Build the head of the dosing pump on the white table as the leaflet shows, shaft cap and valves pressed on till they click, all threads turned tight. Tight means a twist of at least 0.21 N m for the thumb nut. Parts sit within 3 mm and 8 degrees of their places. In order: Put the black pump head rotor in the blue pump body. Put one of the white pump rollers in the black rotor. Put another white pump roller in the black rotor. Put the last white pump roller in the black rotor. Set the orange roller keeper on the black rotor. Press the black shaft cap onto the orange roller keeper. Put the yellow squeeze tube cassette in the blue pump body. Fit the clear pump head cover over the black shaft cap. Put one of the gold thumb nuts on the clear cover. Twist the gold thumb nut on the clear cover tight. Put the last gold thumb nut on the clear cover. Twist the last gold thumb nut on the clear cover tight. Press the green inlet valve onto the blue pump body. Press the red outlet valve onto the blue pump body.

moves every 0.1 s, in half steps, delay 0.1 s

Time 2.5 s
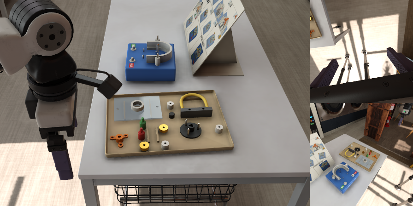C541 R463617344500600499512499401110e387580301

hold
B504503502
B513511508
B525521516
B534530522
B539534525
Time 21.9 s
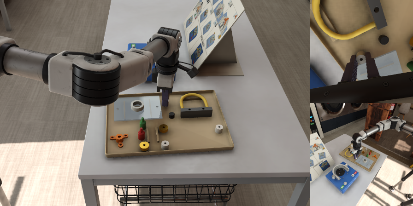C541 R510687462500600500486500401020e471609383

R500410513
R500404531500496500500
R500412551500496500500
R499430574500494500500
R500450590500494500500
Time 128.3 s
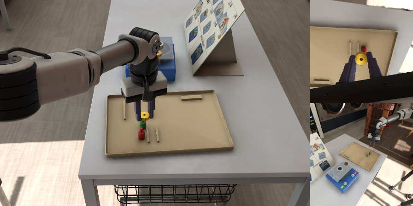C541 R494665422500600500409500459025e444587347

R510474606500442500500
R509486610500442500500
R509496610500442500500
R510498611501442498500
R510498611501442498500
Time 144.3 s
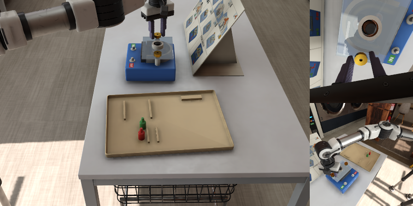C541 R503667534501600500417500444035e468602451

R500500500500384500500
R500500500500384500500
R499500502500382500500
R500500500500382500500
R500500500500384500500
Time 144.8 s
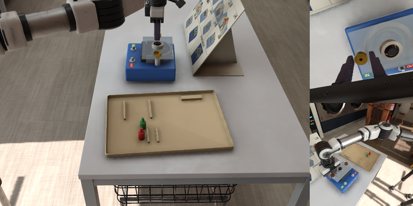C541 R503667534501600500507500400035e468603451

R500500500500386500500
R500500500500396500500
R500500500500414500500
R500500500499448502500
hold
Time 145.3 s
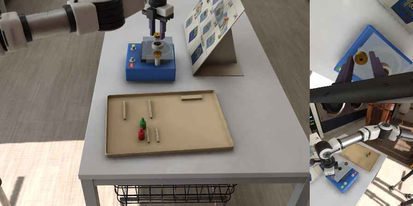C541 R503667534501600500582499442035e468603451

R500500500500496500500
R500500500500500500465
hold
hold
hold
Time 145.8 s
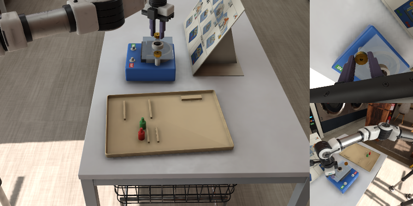C541 R503667534500600500584499446027e468604451

hold
hold
R500502500500546500500
R500502500500594500500
R500502500500616500500
R500502500500616500500
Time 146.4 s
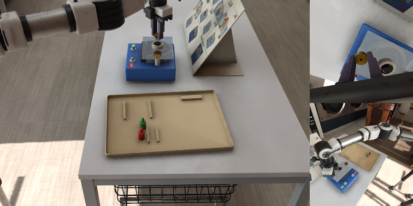C541 R503667534500600500554500416026e468603451

R500502500500616500500
R500502500498616499500
R500502500498616499500
R501502498498616499500
R501502498500618500500
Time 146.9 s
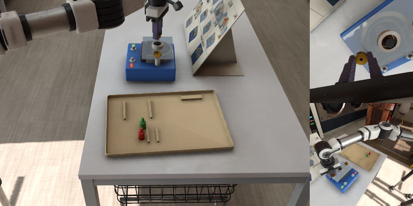C541 R503667535501600500455500411026e468603451

R500502497500618500500
R500502497500616500500
R500502497498616499500
R500502497497616500500
R500502497499618502500
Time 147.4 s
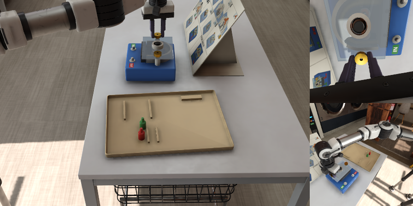C541 R503667535501600500400501494026e468601451

R500502497500618500500
R498502499500616500500
R498502499498616499500
R500502500497616500500
R500502500499616502500
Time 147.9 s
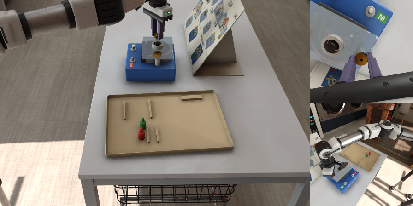C541 R503667534501600500444500583025e468600451

R500502500500618500500
R500502500498618499500
R500502497498616499500
R500502497498616499500
R500502497500616500500e499484502
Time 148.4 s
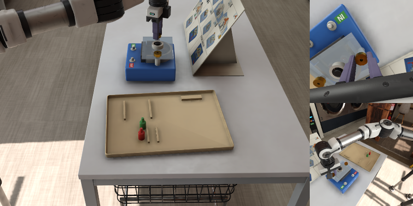C541 R503667535501600500543499590025e467599452

R500502497499618502500
R500502497497616500500
R498502499497604500500
R500502497497586500510
R500502497499552502500
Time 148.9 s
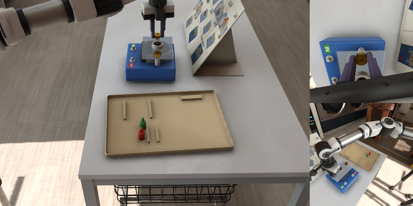C541 R503667535501600501599499514025e467596453

hold
hold
R500498500498492499500
R499498502500454500500
R499500502500410500500
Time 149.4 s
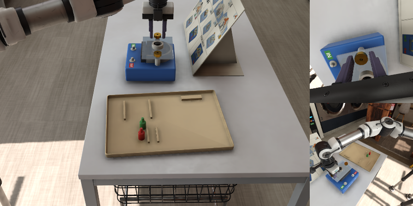C541 R503667534501600500600499503035e467595453

R500502500500388500500
R500500500500384500500
R500498500500384500500
R500500500502384501500
R500500500500384500500
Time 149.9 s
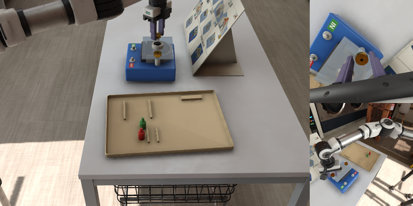C541 R503667534501600500552500585035e467597452

R500500500500384500500
R499498502500382500500
R500500500500382500500
R501502498500384500500
R500502500502384501500
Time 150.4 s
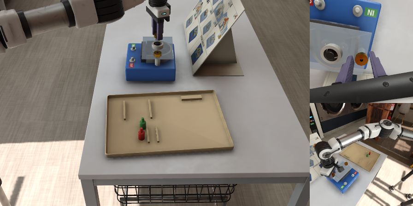C541 R503667534501600500452501588035e467599452

R500500500502384501500
R500500500500384500500
R500500500500384500500
R500500500500384500500
R501500498500384500500
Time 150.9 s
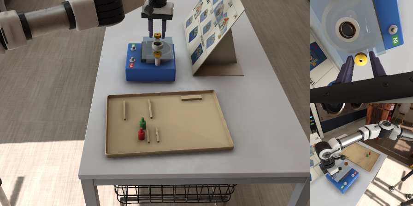C541 R503667534501600500400501503035e468601451

R500500500500382500500
R500500500502382501500
R500500500502384501500
R500500500500384500500
R499500502500384500500
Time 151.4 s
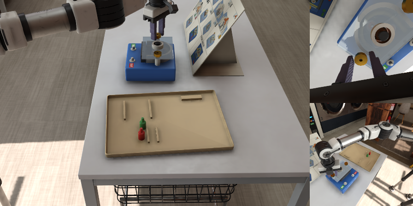C541 R503667534500600500447501415035e468602451

R499500502500384500500
R500500500500384500500
R501500498500384500500
R501500498500386500500
R500500500500396500500
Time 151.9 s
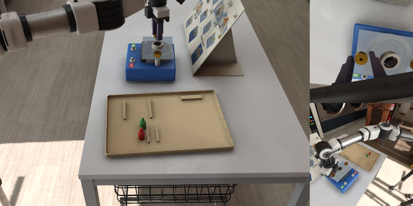C541 R503667534501600500546500411035e468603451

R499500502500412500500
R499500502500448500500
R500500500500480500500
hold
R500500500500500500465
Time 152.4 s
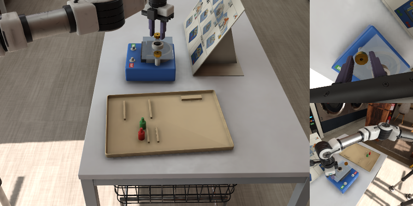C541 R503667534501600500584499446035e468604451

hold
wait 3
R500500500
hold
hold
R500500500500546500500
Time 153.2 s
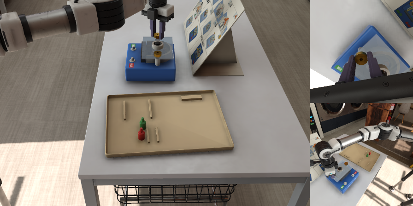C541 R503667534501600500584499446027e468604451

R500500500500592500500
R500500500500616500500
R500500500500616500500
R500500500500616500500
R500500500500616500500
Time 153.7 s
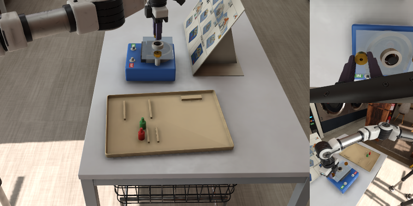C541 R503667534501600500516500401027e468603451

R501500498500618500500
R501500498500618500500
R501500498500616500500
R500500497500616500500
R500500497500618500500
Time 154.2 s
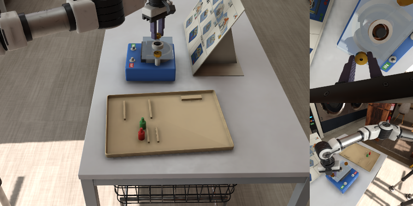C541 R503667535501600500423501436027e468602451

R500500497499618502500
R500500497499616502500
R500500497497616500500
R500500497499616502500
R498500496499616502500
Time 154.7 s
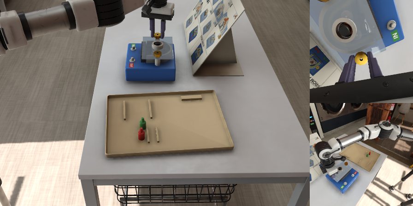C541 R503667535501600500406501534027e468601452

R498500496500618500500
R497500497499618502500
R497500497499616502500
R497500497499616502500
R497500497499616502500
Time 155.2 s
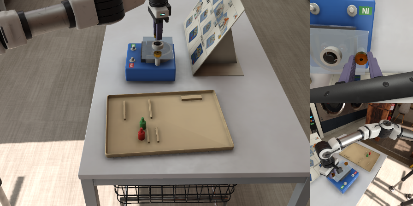C541 R503667535501600501483500598027e468600451

R497500497499616502500
R497500497499616502500
R498500499499618502500
R497500500499618502500
R497500500499614502500
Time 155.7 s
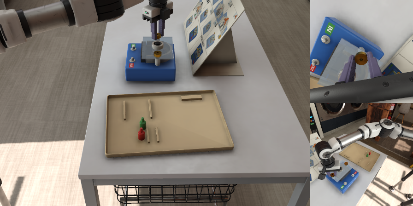C541 R503667534501600501577499564027e467598452

R498500499499602502500
R498500499499586502510
R498500499499552502508
hold
hold
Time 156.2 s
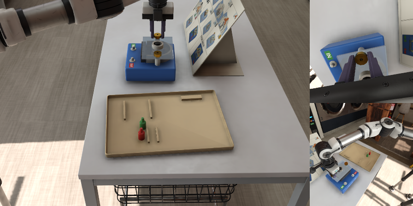C541 R503667534501600500600499499035e467597452

R500500500500492500500
R500502500500454500500
R500500500500412500500
R500500500500388500500
R500500500500384500500
